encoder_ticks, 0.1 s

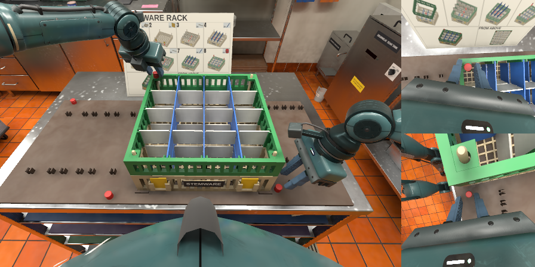R joints 93 70 -112 125 93 -58 -39, 350 -216 71, 0 34 -94, 100 -1 0, 28. L joints 102 25 -112 68 92 -51 30, 677 144 168, 48 -13 -87, -27 -96 0, 28. Torso joints 469. Base. Head 0 48. Camera 108 0 505, 67 0 -74, 0 -100 0
3107,2845,776,3470,3101,1390,1608,28,3204,2331,768,2817,3094,1466,2388,28,469,0,0,2048,2047,2595

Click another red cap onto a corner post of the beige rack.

3107,2845,776,3470,3101,1390,1608,28,3205,2332,768,2821,3092,1466,2391,28,469,0,0,2048,2048,2594
